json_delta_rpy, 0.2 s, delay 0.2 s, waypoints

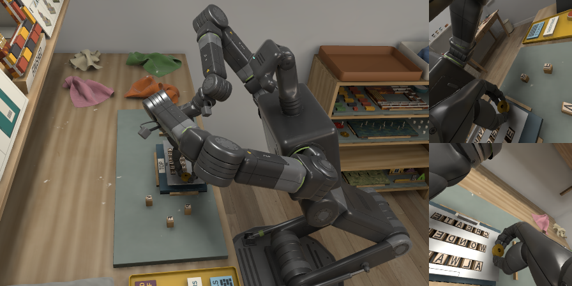R 433 -100 68, 0 0 -100, 96 -27 0, 20, tips 13 29 124, 24 65 126, 5 63 125, -10 43 56, -22 42 51. L 437 86 68, 0 0 -100, 81 -59 0, 20, tips 14 -30 124, 23 -66 125, 5 -64 125, -10 -43 56, -22 -42 51. Base. Camera 592 1049 894, -19 -79 -58, -98 18 8

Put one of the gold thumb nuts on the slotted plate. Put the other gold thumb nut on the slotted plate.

{"right": {"position": {"x": 1.1, "y": 1.2, "z": 1.2}, "rotation": {"roll": 0.1, "pitch": 0.1, "yaw": 0.1}, "grip": 0.27, "thumb": {"thumb_x": 0.3, "thumb_y": -4.1, "thumb_z": 0.3}, "index": {"index_x": 1.1, "index_y": 3.4, "index_z": 0.1}, "middle": {"middle_x": 0.0, "middle_y": 3.5, "middle_z": 0.3}, "ring": {"ring_x": -0.1, "ring_y": 0.3, "ring_z": -0.3}, "little": {"little_x": 0.5, "little_y": -0.4, "little_z": 0.9}}, "left": {"position": {"x": 0.0, "y": 1.7, "z": 1.4}, "rotation": {"roll": -0.1, "pitch": -0.1, "yaw": 0.3}, "grip": 0.27, "thumb": {"thumb_x": 0.0, "thumb_y": 3.6, "thumb_z": 0.2}, "index": {"index_x": 0.0, "index_y": -3.7, "index_z": 0.0}, "middle": {"middle_x": 0.0, "middle_y": -3.4, "middle_z": 0.3}, "ring": {"ring_x": -0.1, "ring_y": -0.2, "ring_z": -0.2}, "little": {"little_x": 0.5, "little_y": 0.9, "little_z": 0.2}}, "base": {"forward": -0.5, "left": 0.1, "turn_left": 0.0}}
